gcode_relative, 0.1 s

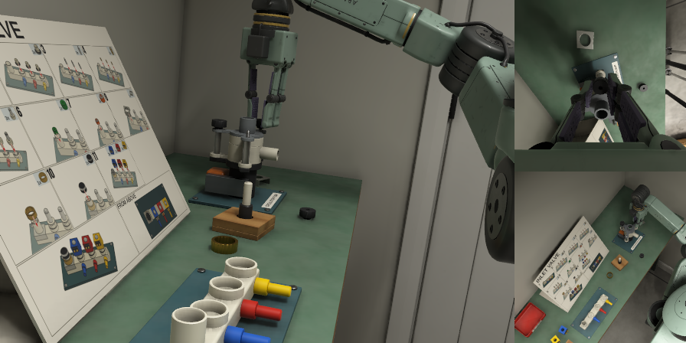R 610 -384 143, 0 0 -100, -95 31 0, 25. Base. Camera 409 593 261, 19 -96 -21, -97 -22 10

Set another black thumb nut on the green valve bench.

G91 G1 X0.0 Y0.0 Z0.0 A0.0 B-0.1 C12.0 S21.3
